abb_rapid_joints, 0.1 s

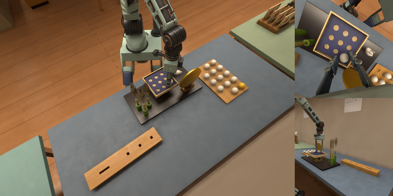R joints -3 8 32 124 -6 50 -39, 333 200 121, -1 0 -100, -98 20 1, 42. Torso joints 276. Base. Camera 793 139 772, -47 -8 -88, -2 100 -8
MoveAbsJ [-3.5,8.2,32.1,123.8,-5.7,49.9,-39.3], vmax, fine, tool0;
g_MoveTo 41.9;
Set_torso [276.0];
Set_base [0.0,0.0,0.0];

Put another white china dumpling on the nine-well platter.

MoveAbsJ [-3.3,7.6,32.1,123.4,-5.2,50.7,-39.7], vmax, fine, tool0;
g_MoveTo 49.6;
Set_base [-0.1,0.2,0.0];
